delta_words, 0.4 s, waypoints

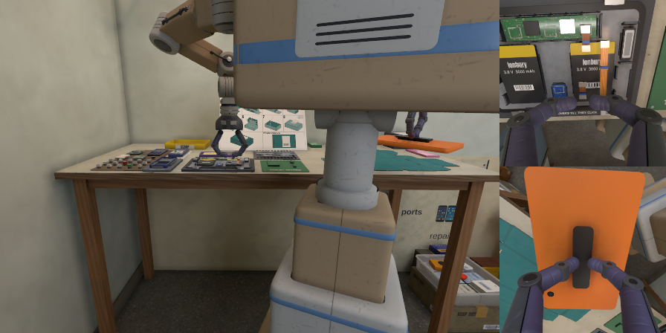R 489 90 754, 0 100 0, -80 0 -60, 10, tips 0 -13 144, 0 14 145. L -69 192 866, 0 100 0, 100 0 0, 14, tips 0 16 130, 0 -15 131. Base. Camera 1029, 0 25 97, 100 -1 0

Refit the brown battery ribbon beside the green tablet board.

R right 0 close 10t500536475i500451458 L left 1 down 17 near 1 cw 2 open 1t500500500i500500500 B500500500
